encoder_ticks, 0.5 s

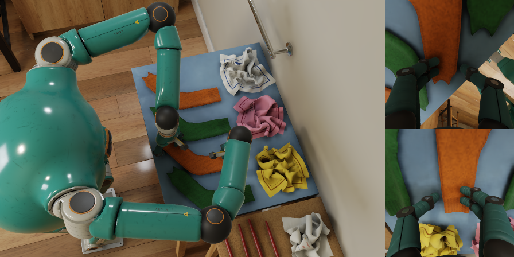R joints 109 49 -89 87 93 -74 -28, 550 -104 777, 0 1 -100, 0 100 1, 39, tips 0 -28 145, 12 27 146, -12 27 146. L joints 120 39 -99 120 -94 66 -42, 358 6 778, 1 -1 -100, -85 -52 0, 40, tips 0 29 145, 12 -28 147, -12 -28 146. Torso joints 390. Base. Camera 228 -532 2180, 15 38 -91, 96 -26 5
3286,2605,1038,3043,3103,1212,1726,39,0,-28,145,12,27,146,-12,27,146,3417,2492,918,3410,980,2796,1567,40,0,29,145,12,-28,147,-12,-28,146,390,0,0,2048

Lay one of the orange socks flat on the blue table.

3285,2604,1036,3042,3102,1211,1726,24,0,-20,145,12,20,147,-12,20,147,3415,2492,918,3409,980,2795,1564,26,0,22,145,12,-20,147,-12,-22,146,390,0,0,2048
